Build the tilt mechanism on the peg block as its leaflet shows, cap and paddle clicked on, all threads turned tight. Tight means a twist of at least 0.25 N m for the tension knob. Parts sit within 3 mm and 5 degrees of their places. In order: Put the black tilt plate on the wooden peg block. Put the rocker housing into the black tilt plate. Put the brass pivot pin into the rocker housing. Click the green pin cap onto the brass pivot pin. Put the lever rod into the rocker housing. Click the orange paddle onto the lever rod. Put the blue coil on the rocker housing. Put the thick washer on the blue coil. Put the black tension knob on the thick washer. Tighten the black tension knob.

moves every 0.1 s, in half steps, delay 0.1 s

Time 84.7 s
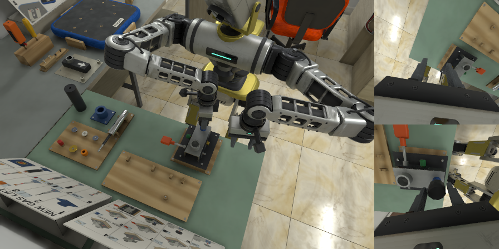C555 R517689385500600499498501600050e449616398 L545669347499600501401499514046e616625340

R500500500500390500500
R500500500500388500500
R500500500500388502500
R500500500500388502500
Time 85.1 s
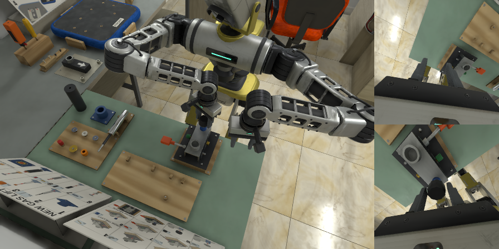C555 R517689385501600500425500567050e448619398 L545669347499600501401499514046e616625340

R500500500500388500500e498508500
R500500500500388500500
R500500500500388500500
R500500500500388500500
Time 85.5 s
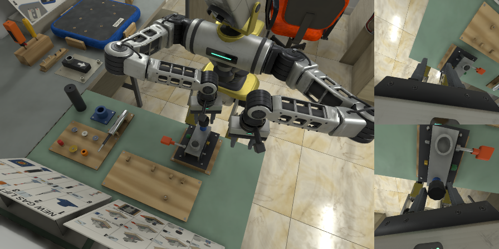C555 R517689385500600500401500490050e447621398 L545669347499600501401499514046e616625340

R500502500500390500500e498504500
R500500500500390500500
R500500500500396500500
R500500500500434500500
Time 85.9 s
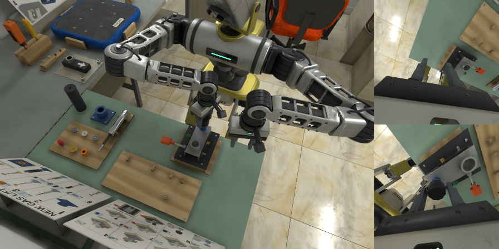C555 R517689385500600500440500420050e447623398 L545669347499600501401499514046e616625340

R500500500
R500500500500496500500
hold
hold
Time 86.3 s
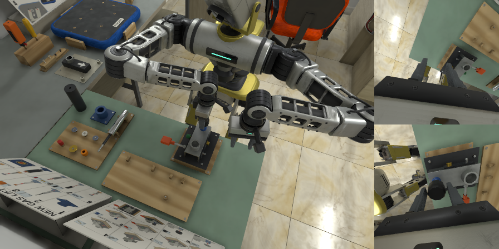C555 R517689385500600500466500406050e447624398 L545669347499600501401499514046e616625340

R500500500500546500460
R500500500500592500460
R500500500500612500490
R500500500500612500490e504484501
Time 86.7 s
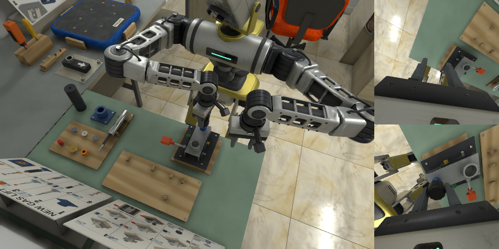C555 R517689385500600500438500422041e447624398 L545669347499600501401499514046e616625340

R500500500500612500490
R500500500500612500500
R500500500500612500500
R500500500500612500500
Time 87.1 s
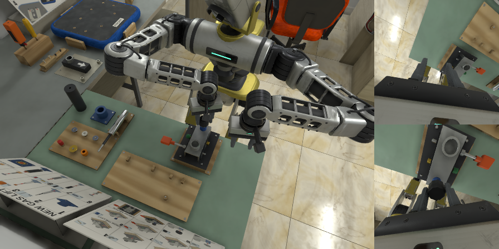C555 R517689385500600500400500493041e447621398 L545669347499600501401499514046e616625340

R500500500500612500500e506484501
R500500500500612500500
R500500500500612500500
R500500500500612500500
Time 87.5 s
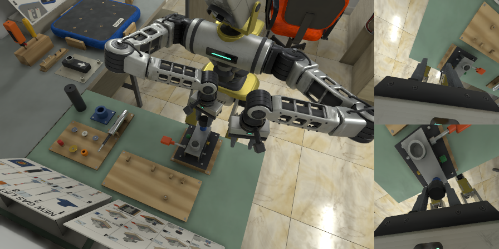C555 R517689385500600499428500569041e448618398 L545669347499600501401499514046e616625340

R500500500500612498500e506484503
R500500500500612498500
R500500500500612498500
R500500500500612500500
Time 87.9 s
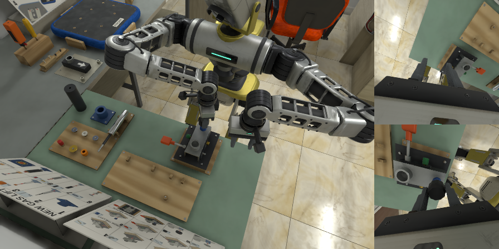C555 R517689385500600500502500600041e449615398 L545669347499600501401499514046e616625340

R500500500500612500500e508484501
R500500500500612500500
R500500500500612498500
R500500500500612498500e507478505
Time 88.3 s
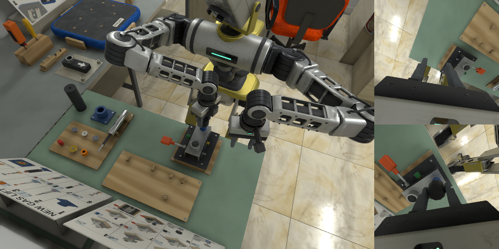C555 R517689385500600500575500566041e450612399 L545669347499600501401499514046e616625340

R500500500500612498500
R500500500500612498500
R500500500500610498500
R500500500500610498500
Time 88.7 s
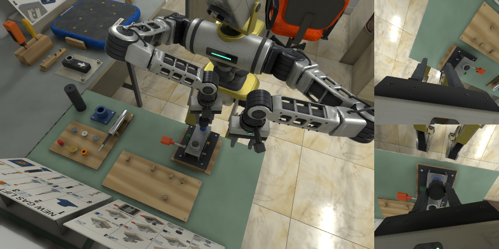C555 R517689385500600500599500489041e452608400 L545669347499600501401499514046e616625340

R500500500500612498500
R500500500500612500500e513472506
R500500500498612500500
R500500500498598500510
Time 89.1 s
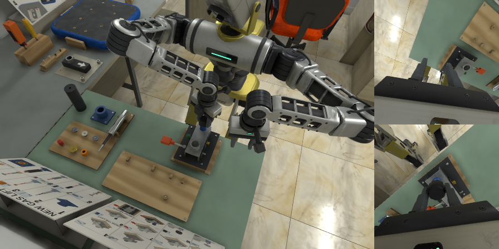C555 R517690385500600500560500420041e454603400 L545669347499600501401499514046e616625340

R500500500498520500509
R500500500500436500500
R500500500500394500500
R500500498498388500500
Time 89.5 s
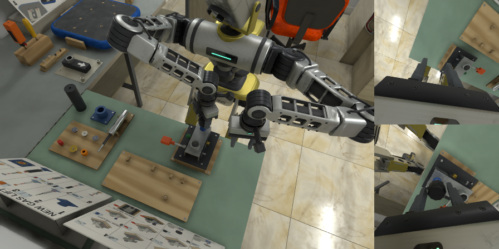C555 R517690386500600500545500411050e455602401 L545669347499600501401499514046e616625340

R500500500498388500500
R500500500500388500500
R500500500500388500500e492516497
R500500500500388500500
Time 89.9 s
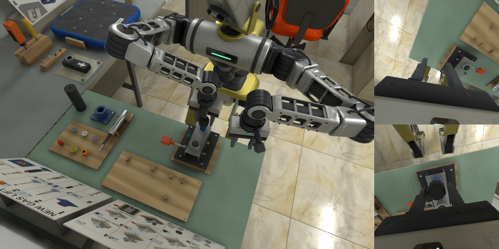C555 R517690385500600500596500473050e452608400 L545669347499600501401499514046e616625340

R500500500500388500500
R500500500500388500500
R500500500500386500500
R500500500500386500500
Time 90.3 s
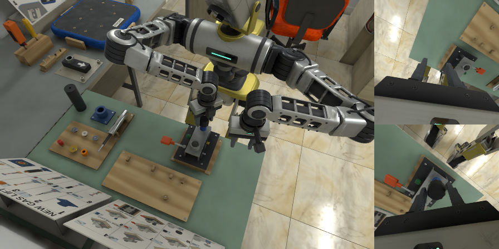C555 R517689385500600500585500553050e450612399 L545669347499600501401499514046e616625340

R500500500498388500500e496512499
R500502500498388500500
R500500500500388500500
R500500500500388500500
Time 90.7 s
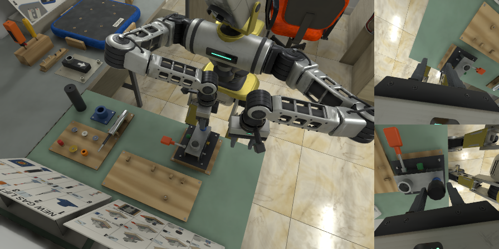C555 R517690385500600499517501599050e449615398 L545669347499600501401499514046e616625340

R500500498500388500500
R500500500500388502500e498508498
R500500500500388500500
R500500500500388500500
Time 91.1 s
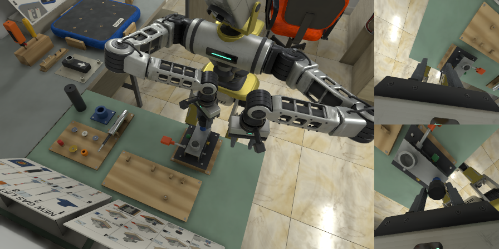C555 R517690385500600500439500579050e448618398 L545669347499600501401499514046e616625340

R500500500500388500500
R500500500500388500500e502508498
R500500500500388500500
R500500500500394500500
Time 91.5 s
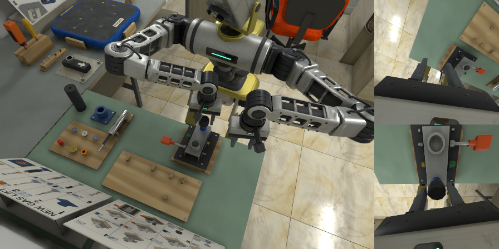C555 R517690385500600500400500508050e447621398 L545669347499600501401499514046e616625340

R500500500500434500500
R500500500500476500500
hold
hold
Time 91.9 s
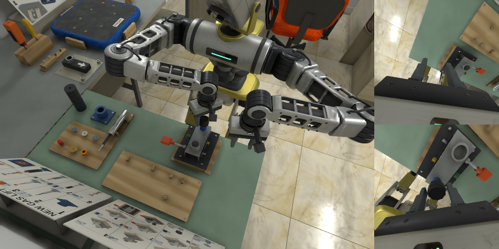C555 R517689385500600500409500459050e447623398 L545669347499600501401499514046e616625340

R500500500500544500460
R500502500500586500460
R500502500500602500460e506482501
R500502500500604500500
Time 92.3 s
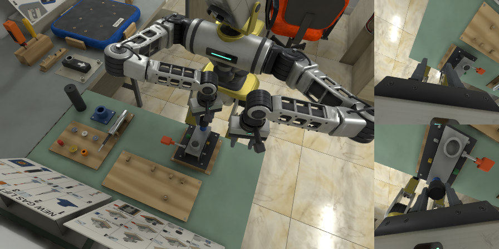C555 R517689385500600500401500488041e447622398 L545669347499600501401499514046e616625340

R500502500500604500500
R500502500500604500500
R500502500500604500500
R500502500500604500500
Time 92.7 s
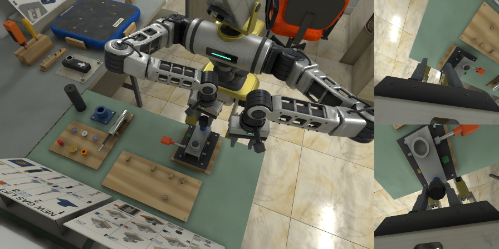C555 R517690385500600500420500560041e448619398 L545669347499600501401499514046e616625340

R500502500500604500500
R500502500500604500500e506484501
R500502500500604500500
R500502500500604500500
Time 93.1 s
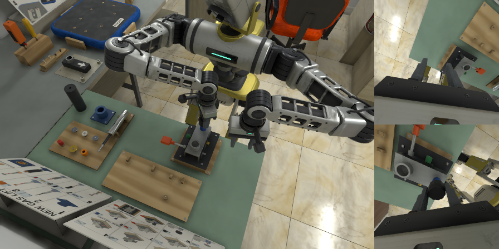C555 R517690385500600500485500599041e449617398 L545669347499600501401499514046e616625340

R500502500500604500500
R500502500500604498500e506484503
R500502500500604498500
R500502500500604498500
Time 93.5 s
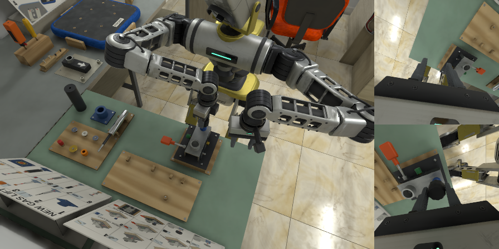C555 R517690385500600500558501582041e450613399 L545669347499600501401499514046e616625340

R500502500500604498500
R500502500500604498500
R500502500500604498500e507478505
R500502500500604498500
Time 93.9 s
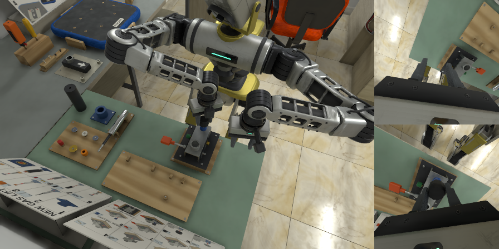C555 R517690385500600500598501518041e451610399 L545669347499600501401499514046e616625340

R500502500500604498500
R500502500500604498500
R500502500500604498500
R500502500498596498500
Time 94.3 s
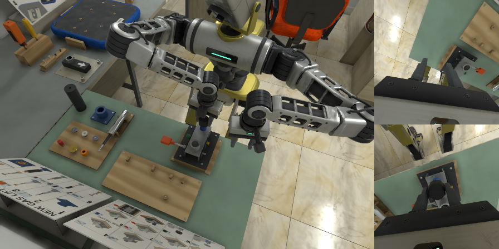C555 R517690385499600500583501445041e453606400 L545669347499600501401499514046e616625340

R500502500498562500500
hold
hold
hold
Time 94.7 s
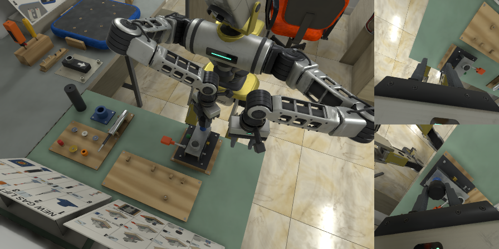C555 R517690385500600500551500414041e454603400 L545669347499600501401499514046e616625340

R500502500498544500500
R500502500498580500500
R500502500498562500500
R500502500498526500500
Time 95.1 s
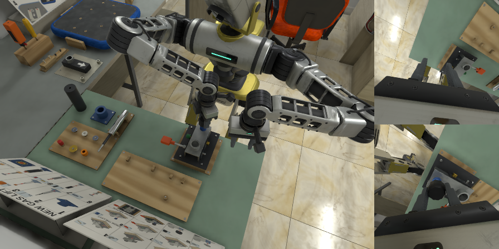C555 R517690385500600500525500403041e455602401 L545669347499600501401499514046e616625340

hold
hold
R500502500500506498513
hold
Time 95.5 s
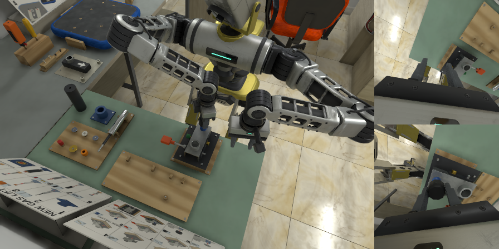C555 R517690385500600500516500401041e455601401 L545669347499600501401499514046e616625340

R500500500500504500500
hold
hold
R500490500
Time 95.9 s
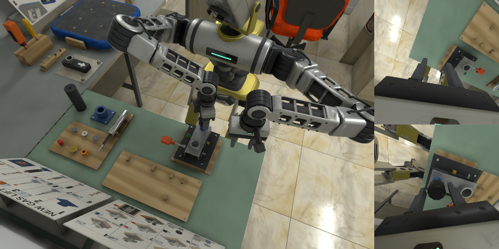C555 R517690385500600500513500401054e455601401 L545669347499600501401499514046e616625340

R500474500
R500452500
R500434500
R500420500
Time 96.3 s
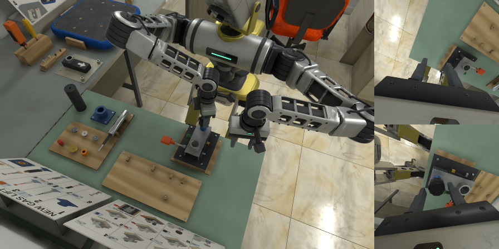C555 R517684385500600500513500401054e454599403 L545669347499600501401499514046e616625340

R500416500
R500432500
R500454500
R500478500
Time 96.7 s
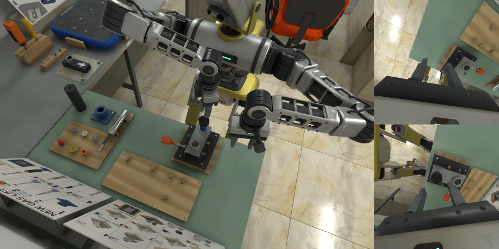C555 R517668385500600500513500401054e452593409 L545669347499600501401499514046e616625340

hold
R500500500
hold
hold
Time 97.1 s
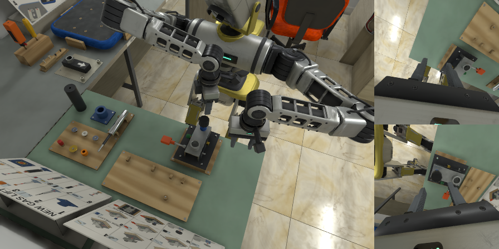C555 R517665385500600500513500401054e452592410 L545669347499600501401499514046e616625340

hold
hold
hold
hold
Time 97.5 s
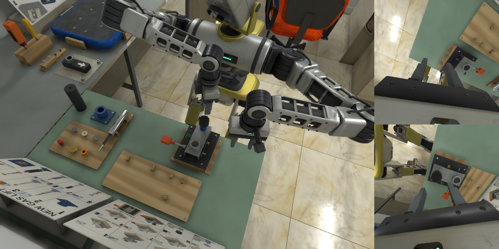C555 R517665385500600500513500401054e452592410 L545669347499600501401499514046e616625340

hold
hold
hold
hold
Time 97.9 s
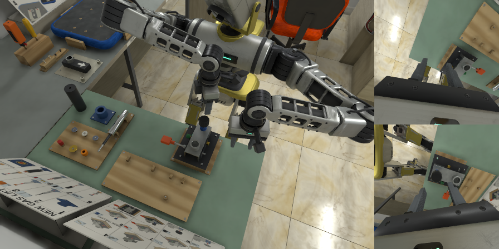C555 R517665385500600500513500401054e452592410 L545669347499600501401499514046e616625340

done
